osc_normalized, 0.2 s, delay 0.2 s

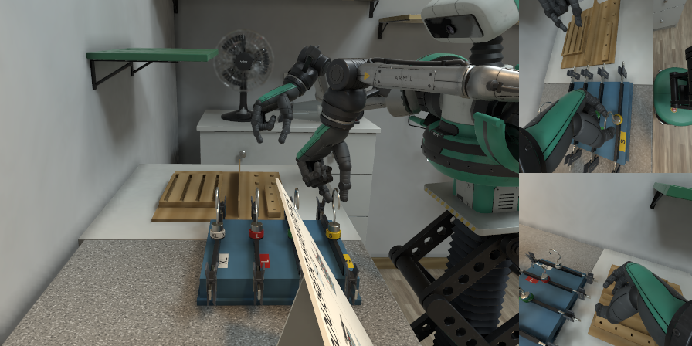R 484 -34 202, 1 47 -88, 100 -1 1, 20, tips 15 23 124, 15 71 125, 6 43 74, -10 40 66, -21 39 59. L 380 190 148, -23 27 -94, -57 74 35, 10, tips 15 -29 124, 16 -65 125, 6 -43 70, -10 -40 65, -21 -39 58. Base. Camera 553 927 421, -4 -95 -30, -100 4 2

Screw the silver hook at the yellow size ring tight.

[0.000, 0.000, 0.000, 0.000, 0.000, 0.000, 0.59, 0.000, 0.000, 0.000, 0.000, 0.000, 0.000, 0.000, 0.000, 0.000, 0.000, 0.000, 0.000, 0.000, 0.000, 0.000, 0.003, 0.004, 0.019, 0.014, -0.007, 0.223, 0.76, 0.000, 0.000, 0.000, 0.000, 0.000, 0.000, 0.000, 0.000, 0.007, 0.000, 0.000, 0.000, -0.001, -0.006, 0.005, 0.000, 0.000, 0.000]
